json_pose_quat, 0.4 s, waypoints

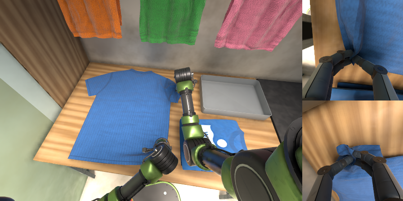R 658 -312 64, 14 -6 -99, -87 48 -15, 0, tips 0 -7 142, 12 7 144, -12 8 144. L 286 -101 19, -2 0 -100, 98 -22 -2, 0, tips 0 7 142, 12 -8 145, -12 -8 145. Base. Head -12 54. Camera 104 -16 773, 57 -12 -81, -20 -98 0
{"right": {"position": [0.658, -0.312, 0.064], "rotation": [0.047, -0.507, 0.858, -0.060], "gripper": 0.000, "thumb": [0.000, -0.007, 0.142], "index": [0.012, 0.007, 0.144], "middle": [-0.012, 0.008, 0.144]}, "left": {"position": [0.286, -0.101, 0.019], "rotation": [0.006, -0.781, -0.624, 0.008], "gripper": 0.000, "thumb": [0.000, 0.007, 0.142], "index": [0.012, -0.008, 0.145], "middle": [-0.012, -0.008, 0.145]}, "base": [0.000, 0.000, 0.000], "head": [-0.202, 0.948]}

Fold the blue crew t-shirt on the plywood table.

{"right": {"position": [0.657, -0.312, 0.062], "rotation": [0.047, -0.507, 0.858, -0.061], "thumb": [0.000, 0.008, 0.135], "index": [0.012, -0.004, 0.139], "middle": [-0.012, -0.002, 0.139]}, "left": {"position": [0.279, -0.099, 0.016], "gripper": 0.028, "thumb": [0.000, 0.026, 0.146], "index": [0.012, -0.024, 0.147], "middle": [-0.012, -0.024, 0.147]}, "base": [0.000, 0.001, 0.000], "head": [-0.200, 0.951]}
